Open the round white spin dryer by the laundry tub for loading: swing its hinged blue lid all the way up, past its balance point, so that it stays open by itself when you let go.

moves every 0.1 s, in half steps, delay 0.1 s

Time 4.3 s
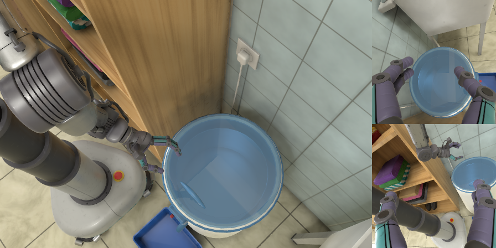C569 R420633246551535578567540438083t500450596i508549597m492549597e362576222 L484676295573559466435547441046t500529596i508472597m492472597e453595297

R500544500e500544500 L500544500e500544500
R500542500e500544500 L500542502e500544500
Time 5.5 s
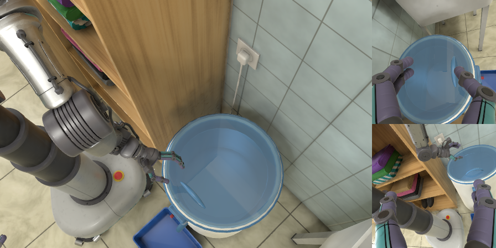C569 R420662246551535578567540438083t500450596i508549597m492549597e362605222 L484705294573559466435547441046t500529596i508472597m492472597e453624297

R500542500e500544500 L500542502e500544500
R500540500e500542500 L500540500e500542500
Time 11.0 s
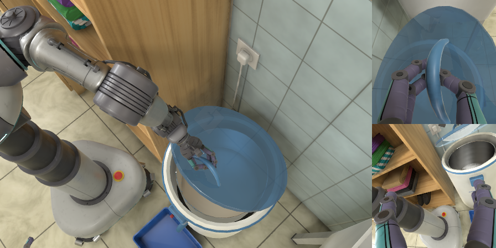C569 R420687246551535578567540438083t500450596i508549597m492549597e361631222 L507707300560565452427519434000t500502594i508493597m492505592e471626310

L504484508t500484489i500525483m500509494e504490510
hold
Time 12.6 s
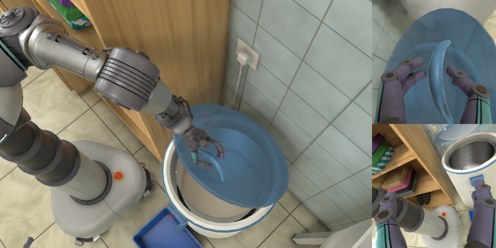C569 R420687246551535578567540438083t500450596i508549597m492549597e361631222 L509702302559565452427517434027t500522596i508482597m492485596e473621314

L494488504t500497500
L486474506
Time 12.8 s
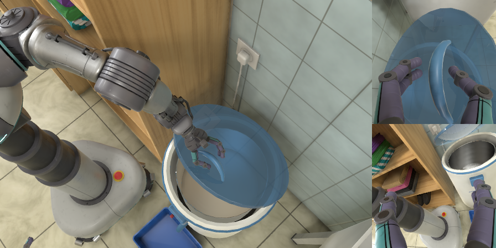C569 R420687246551535578567540438083t500450596i508549597m492549597e361631222 L509702302559565452427517434030t500522596i508481597m492482597e473621314

L468456500500496494500
L448446490500490486500
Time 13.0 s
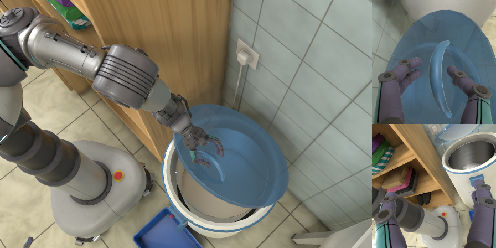C569 R420687246551535578567540438083t500450596i508549597m492549597e361631222 L508700303559565452427517434028t500520596i508481597m492481597e472618314

L430454474500484478500
L422470460502480472500e434498424
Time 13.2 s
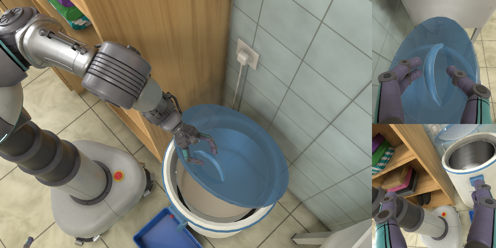C569 R420687246551535578567540438083t500450596i508549597m492549597e361631222 L503694302563562454430520431028t500520596i508481597m492481597e469613311

L424500454502478468500e430532416
L432528452502476468500
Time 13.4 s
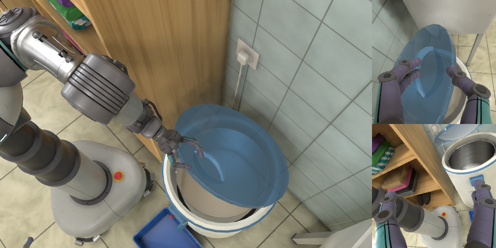C569 R420687246551535578567540438083t500450596i508549597m492549597e361631222 L495691298572555459437527427028t500520596i508480597m492481597e462613304

L450556460502476470500e462592454
Re500500498 L470574472502476470500e484608478
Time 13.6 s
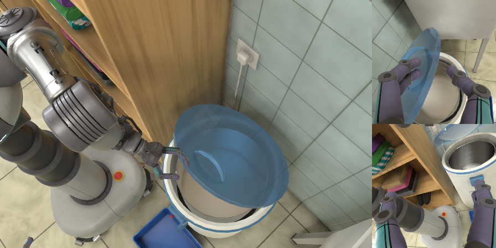C569 R420687246551535578567540438083t500450596i508549597m492549597e361631222 L487693293582546465447535422028t500520596i508480597m492481597e455619296

L496582492502476470500
L520580506502476470500
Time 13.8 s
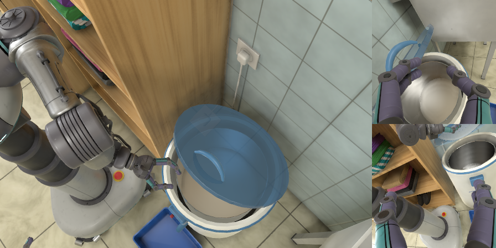C569 R420687246551535578567540438083t500450596i508549597m492549597e361631222 L484701289589537473458541419028t500520596i508480597m492481597e453630293

L540562522502478470500
L552538532502480470500
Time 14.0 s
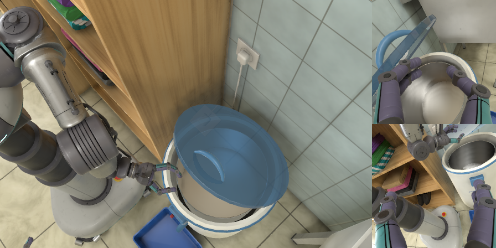C569 R420687246551535578567540438083t500450596i508549597m492549597e361631222 L486709290594527481470545416028t500520596i508480597m492481597e452643294

L548506532504482476500
L538478528506486486500
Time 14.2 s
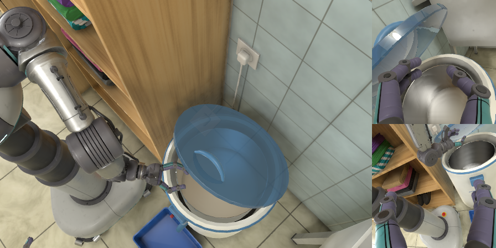C569 R420687246551535578567540438083t500450596i508549597m492549597e361631222 L491714293598517489482549415028t500520596i508480597m492481597e453651296

L532460524512490498500
L530450524516494506500
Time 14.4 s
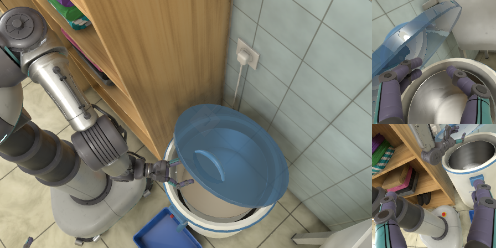C569 R420687246551535578567540438083t500450596i508549597m492549597e361631222 L496711297599511496491552415027t500520596i508483597m492481597e455649298

L532444526520494512500
L536438532522494514500i500496500
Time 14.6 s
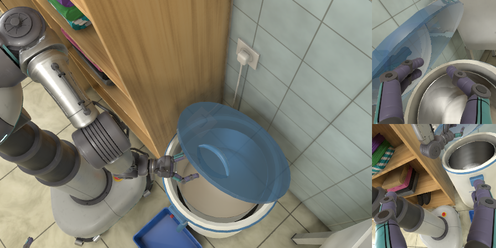C569 R420687246551535578567540438083t500450596i508549597m492549597e361631222 L498707299599513498491556418027t500520596i508483597m492481597e457646297

L544434540524494516500
L552432546528492518500i500494500
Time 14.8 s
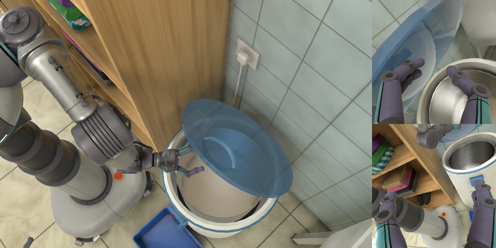C569 R420687246551535578567540438083t500450596i508549597m492549597e361631222 L502701302598518502490562422026t500520596i508484596m492481597e459637298

L558434550530492518500
L562438552528492520500i500493501
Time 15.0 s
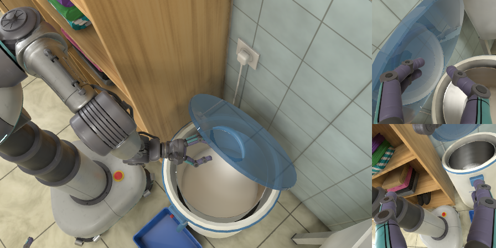C569 R420687246551535578567540438083t500450596i508549597m492549597e361631222 L507694307597524507488569429026t500520596i508484596m492481597e462628300

L564444556528492520500
L566450560530492518500i500495501
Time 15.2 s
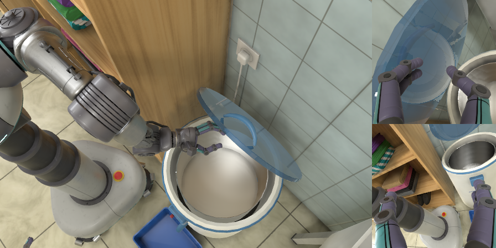C569 R420687246551535578567540438083t500450596i508549597m492549597e361631222 L515686314594531514484576437027t500520596i508481596m492482597e465616305

L570456562530492518500m500498500
L572462562530492520500
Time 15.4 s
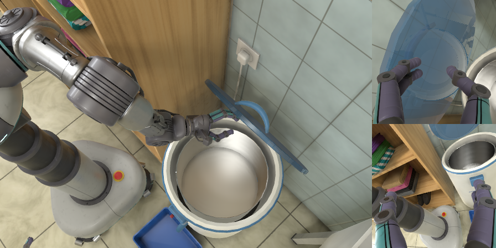C569 R420687246551535578567540438083t500450596i508549597m492549597e361631222 L521682319592535519481580444028t500520596i508480597m492482596e466614307

L572470560528492520500
L568478560528492518500m500497501
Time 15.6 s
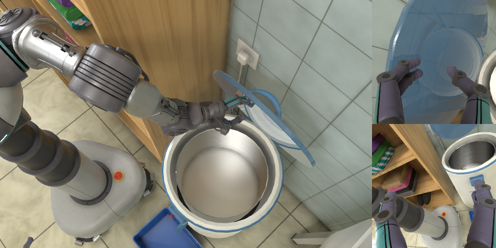C569 R420687246551535578567540438083t500450596i508549597m492549597e361631222 L528678326589539525477585452028t500520596i508479597m492483596e467611311

L560484552524494514500i500498500m500496501e512522504
L550490544520496512500i500499500m500495501
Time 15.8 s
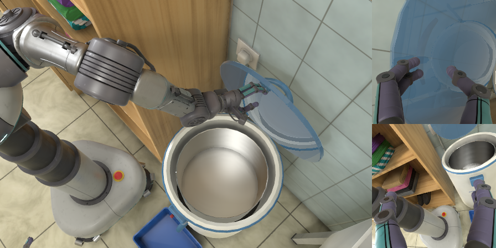C569 R420687246551535578567540438083t500450596i508549597m492549597e361631222 L537675334584542534471588462028t500520596i508479597m492483596e469613312

L538496532514496510500i500501500
L524498522510498506500i500502500
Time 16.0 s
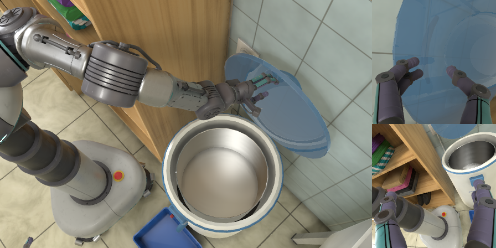C569 R420687246551535578567540438083t500450596i508549597m492549597e361631222 L541674337582543537469589466029t500520596i508478597m492483596e470614312

L512498510i500503500m500495502
Lm500494502
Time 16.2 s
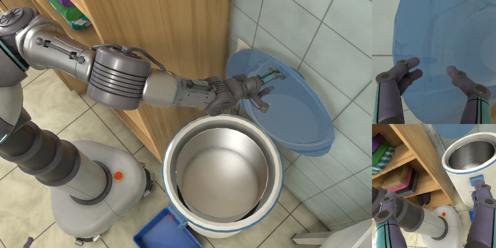C569 R420687246551535578567540438083t500450596i508549597m492549597e361631222 L544674339581544539467589469028t500520596i508479597m492482596e471617312

hold
Lm500495501
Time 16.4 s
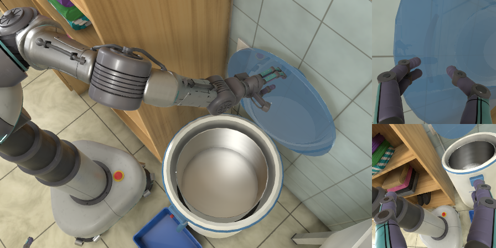C569 R420687246551535578567540438083t500450596i508549597m492549597e361631222 L544674340581543540467589470028t500520596i508481597m492481597e471617313

L500500502
L504500504
L508500508m500496500
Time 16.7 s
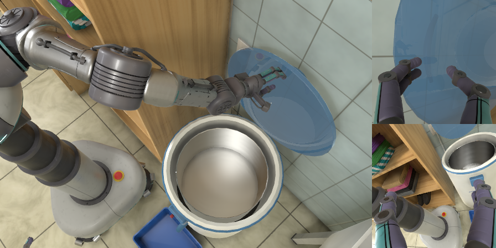C569 R420687246551535578567540438083t500450596i508549597m492549597e361631222 L544674340581543539467589470028t500520596i508481597m492480597e471617313

L510500510
L508500510
